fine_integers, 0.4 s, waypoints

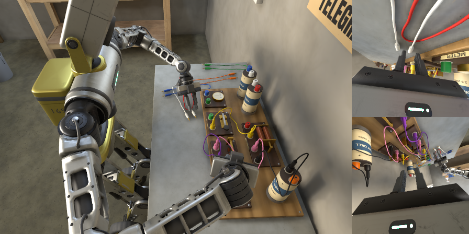R 465 -248 259, 26 70 -67, -94 34 -1, 24. L 394 185 33, 20 -68 -71, 96 29 0, 24. Base. Camera 291 -582 845, 1 66 -75, 100 -4 -2
46507,-24750,25898,-13699,19507,6013,2418,39361,18491,3325,14605,19612,-6054,2362,0,0,0

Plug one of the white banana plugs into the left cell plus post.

46504,-24749,25889,-13699,19509,6018,2418,39620,17582,1553,14600,19622,-6030,2362,-2,0,0
